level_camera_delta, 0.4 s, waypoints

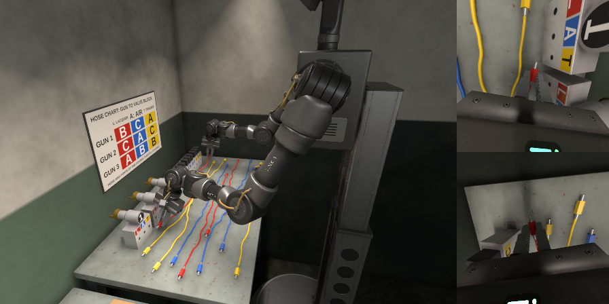R -128 602 1377, -15 95 25, 99 17 -2, 14. L -275 626 767, -38 92 -8, -85 -31 42, 13. Base. Camera 1512, -1 39 92, 100 2 0

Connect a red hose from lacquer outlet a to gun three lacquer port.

R485483398499453498486 L524460528490545494487 B500500500
